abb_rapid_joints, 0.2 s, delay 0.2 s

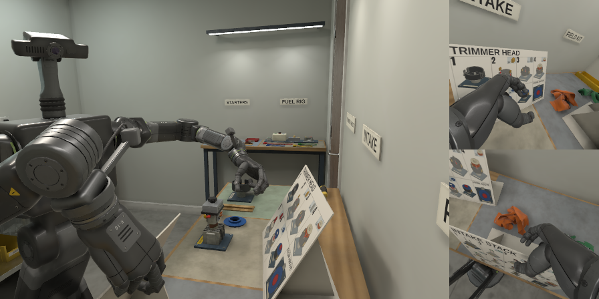R joints 78 36 -47 66 84 -105 25, 524 -232 1147, -56 28 -78, 83 24 -50, 45, tips 15 17 124, 23 77 125, 6 77 125, -10 40 66, -22 39 60. L joints 39 84 -47 108 117 -26 29, 466 301 1102, 12 -81 -57, -99 -15 0, 45, tips 15 -17 124, 23 -77 125, 6 -77 125, -10 -41 66, -21 -39 60. Torso joints 383. Base. Camera 875 -526 1420, -50 84 -20, 86 50 -3
T_ROB_R: MoveAbsJ [77.6,35.9,-46.9,66.1,83.7,-105.1,25.4], vmax, fine, tool0;
T_ROB_R: g_MoveTo 45.0;
T_ROB_R: Set_thumb [14.9,16.8,124.5];
T_ROB_R: Set_index [23.4,76.7,125.3];
T_ROB_R: Set_middle [5.9,76.8,125.2];
T_ROB_R: Set_ring [-9.8,40.1,66.2];
T_ROB_R: Set_little [-21.7,38.9,59.6];
T_ROB_L: MoveAbsJ [39.4,84.4,-47.2,108.5,117.2,-26.1,28.6], vmax, fine, tool0;
T_ROB_L: g_MoveTo 44.7;
T_ROB_L: Set_thumb [15.3,-17.2,124.3];
T_ROB_L: Set_index [23.4,-77.1,125.2];
T_ROB_L: Set_middle [6.5,-76.8,124.9];
T_ROB_L: Set_ring [-9.5,-40.5,66.2];
T_ROB_L: Set_little [-21.4,-38.8,59.6];
Set_torso [382.7];
Set_base [0.0,0.0,0.0];

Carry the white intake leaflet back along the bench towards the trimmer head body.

T_ROB_R: MoveAbsJ [74.5,37.0,-46.5,70.8,83.9,-103.7,27.9], vmax, fine, tool0;
T_ROB_R: g_MoveTo 44.6;
T_ROB_R: Set_thumb [15.0,16.8,124.5];
T_ROB_R: Set_index [23.4,77.1,125.4];
T_ROB_R: Set_middle [5.9,77.0,125.2];
T_ROB_R: Set_ring [-9.9,40.2,66.9];
T_ROB_R: Set_little [-21.4,39.0,58.8];
T_ROB_L: MoveAbsJ [39.4,84.4,-47.2,108.4,117.1,-26.1,28.6], vmax, fine, tool0;
T_ROB_L: g_MoveTo 44.9;
T_ROB_L: Set_thumb [15.4,-17.0,124.3];
T_ROB_L: Set_middle [6.4,-76.9,124.9];
T_ROB_L: Set_ring [-9.6,-40.6,66.3];
T_ROB_L: Set_little [-21.2,-38.7,59.5];
Set_base [0.0,0.2,0.0];
